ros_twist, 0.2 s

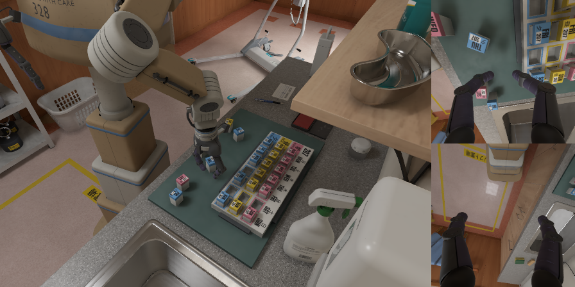R 285 -13 1274, 0 0 -100, 0 100 0, 126, tips 0 -74 146, 0 74 147. L 174 457 995, 1 5 -100, 35 94 5, 33, tips 0 25 146, 0 -24 146. Base. Camera 671 660 1640, -67 -25 -70, -35 94 1

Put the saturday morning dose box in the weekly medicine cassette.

right_twist: {linear: {x: -0.002, y: 0.001, z: 0.000}, angular: {x: 0.00, y: 0.00, z: 0.00}}
right_gripper: {position: 0.126}
right_thumb: {thumb_x: 0.000, thumb_y: 0.000, thumb_z: 0.000}
right_index: {index_x: 0.000, index_y: 0.000, index_z: 0.000}
left_twist: {linear: {x: 0.101, y: -0.203, z: -0.002}, angular: {x: -0.12, y: 0.05, z: -0.18}}
left_gripper: {position: 0.033}
left_thumb: {thumb_x: 0.000, thumb_y: 0.000, thumb_z: 0.000}
left_index: {index_x: 0.000, index_y: 0.000, index_z: 0.000}
cmd_vel: {linear: {x: 0.000, y: 0.000}, angular: {z: 0.00}}
